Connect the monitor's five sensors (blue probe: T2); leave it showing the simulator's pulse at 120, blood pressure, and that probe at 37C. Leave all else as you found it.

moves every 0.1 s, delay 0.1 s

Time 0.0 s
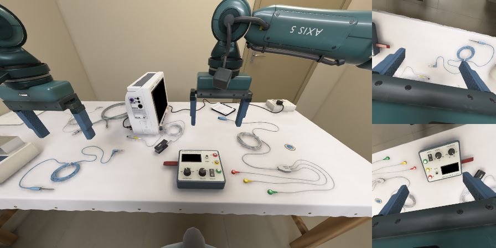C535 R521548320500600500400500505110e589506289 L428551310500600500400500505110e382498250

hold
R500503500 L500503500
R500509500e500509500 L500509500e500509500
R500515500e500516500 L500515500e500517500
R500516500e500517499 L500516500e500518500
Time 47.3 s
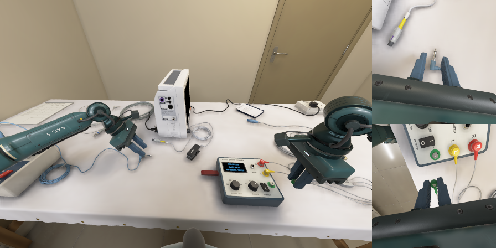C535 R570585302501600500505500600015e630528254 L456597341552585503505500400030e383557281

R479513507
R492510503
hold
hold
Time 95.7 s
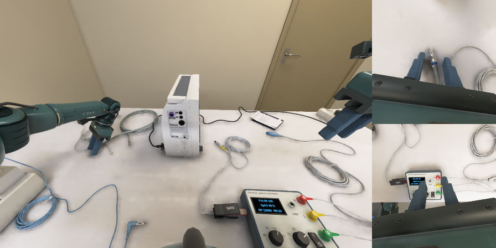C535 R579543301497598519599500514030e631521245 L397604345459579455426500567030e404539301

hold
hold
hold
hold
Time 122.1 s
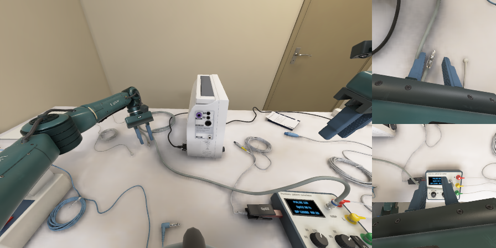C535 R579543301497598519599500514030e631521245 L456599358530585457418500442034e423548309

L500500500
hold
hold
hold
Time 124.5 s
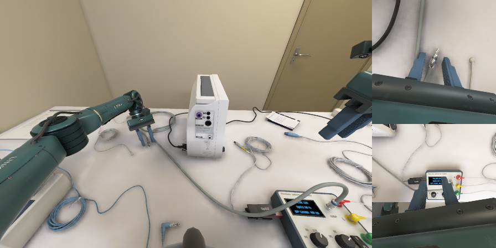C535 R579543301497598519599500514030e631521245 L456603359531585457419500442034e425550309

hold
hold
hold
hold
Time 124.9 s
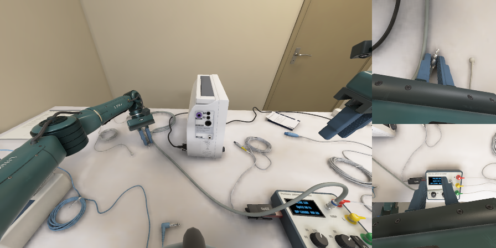C535 R579543301497598519599500514030e631521245 L456603359531585457419500442011e425550309

hold
hold
hold
R500487500 L500486501
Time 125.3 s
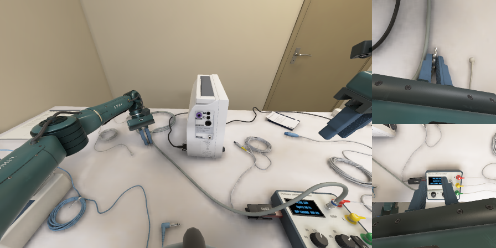C535 R579543301497598519599500514030e631521245 L456603359531585457419500442010e425550309

R498475503 L500470500
R488472515502496500500 L501453499501498501500
R477476529505492501470 L501445496502494501500
R471485535506490501500 L502452491504487503500
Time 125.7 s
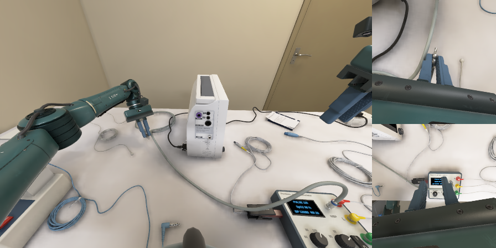C535 R573531309495597523598500522025e626514251 L456583358532587462423500437010e420542308

R470494536506490501500 L503467485505481505500
R468499539506490502500e482486524 L504474481506476506500
R465499543507488503500 L504477477506472507500
R461498547508487503500 L504478473506469509500
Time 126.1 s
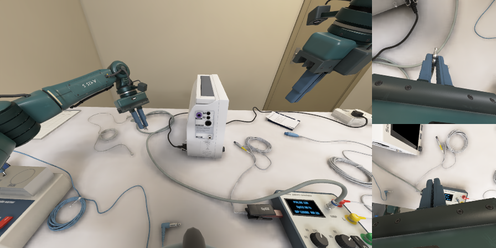C535 R558530327488595530593500538000e618508263 L458572349532593482451500413010e402536300

R459499548508487504500 L503479472505467510500
R459499549508487504500 L503480472504467511500e482478482
R460499549508487504500 L504480472502467511500e490478487
R460498548508487505500 L507482473500466510500e497481493
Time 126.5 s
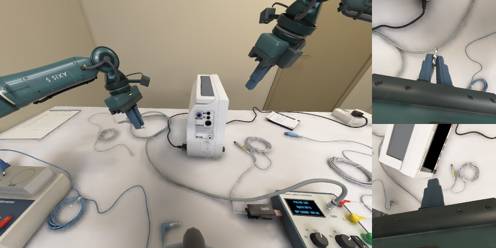C535 R543529345478591536585500553000e606506277 L459564338522598499492501400010e393528291

R459498549507487505500 L513486474499466508500e503483498
R460499547507487505500 L520491475499466504500e508485502
R461499545507487506500 L528495478499465501500e512485505
R468503537505490505500 L537500483501465497500
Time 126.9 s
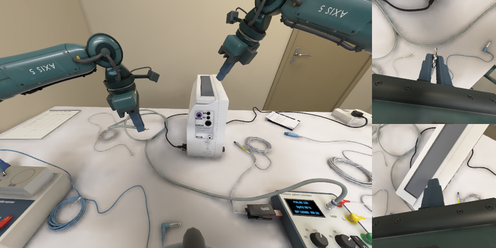C535 R526528365464585539573500568000e590509290 L467560328512599506542501409010e396521292

R481515523503494503500 L547507487504466493500
R491523511502497502500 L554513492507467490500
R499521504 L558518497510469489500
R500516501 L561521499512470489500e546489520
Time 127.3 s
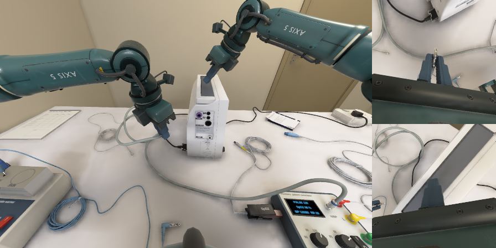C535 R520537372459583539569500573000e586514294 L492566324516595527583501445010e408517298

R501513500 L561521500514471490500
R500512499 L559520501515472492500
R500513499499500499500 L553519502514474494500
L543516503512479496500
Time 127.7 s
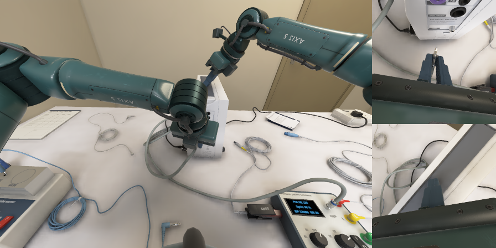C535 R520537372458581541569499572000e588515294 L514574325510586549597501478010e436513306

L528510507508487497500
L515506508504493499500
L505502505501497500500
L501500502500499500500
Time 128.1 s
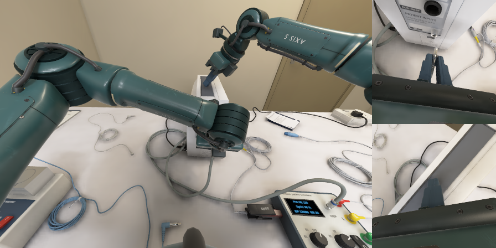C535 R520537372458581541569499572000e588515294 L522576327505582557600501491010e448514307

hold
hold
hold
L500501501
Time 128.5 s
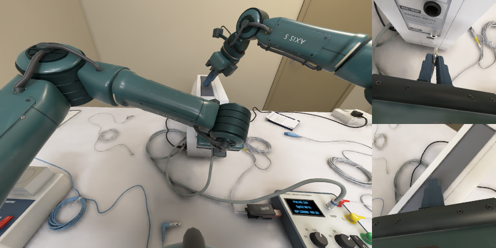C535 R520537372458581541569499572000e589515294 L522576327505582557600500491010e448514307

L500501502
hold
hold
hold
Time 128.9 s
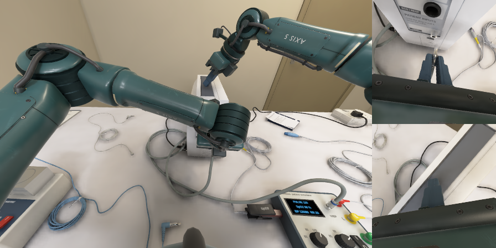C535 R520537372458581541569499572000e589515294 L522576328505582557600500491010e448514307

L498500506
L496500510500499500500
L495500510
L497500508
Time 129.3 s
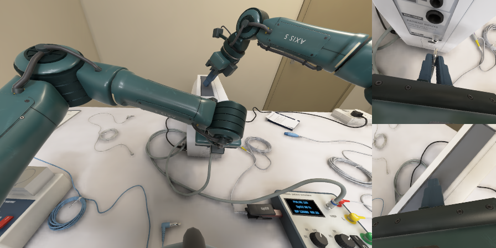C535 R520537372458581541569499572000e589515294 L520576331504582557600500492010e446515307

L498500505
L499500503
L500500504
L501500506
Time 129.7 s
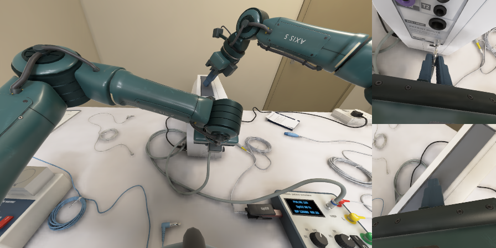C535 R520537372458581541569499572000e589515294 L520576332504582557600500492010e446515307

L501501507
L501501506
L501500506
hold
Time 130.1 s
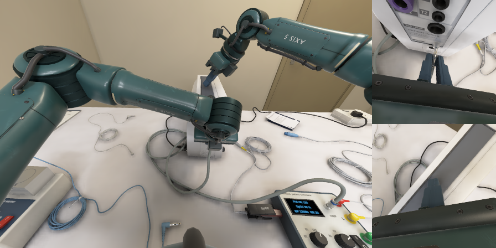C535 R520537373458581542569499572000e589515294 L520576333504583556600500492010e446515307

hold
L500501502
L500501499
hold
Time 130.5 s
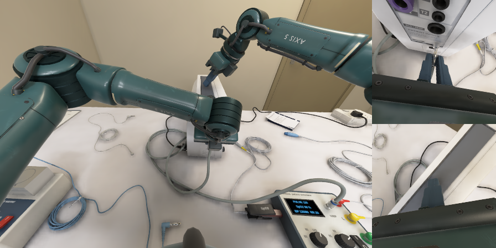C535 R520537372458581541569499572000e588515294 L520576333504582557600500492010e446515307

L500501500
L500501502
L500501504
L501501505
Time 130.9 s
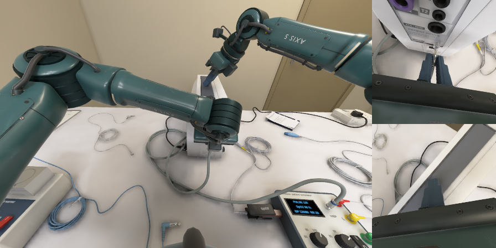C535 R520537372458581541569499572000e589515294 L520576333504582557600500492010e446515307

L501501504
hold
L500500503
hold
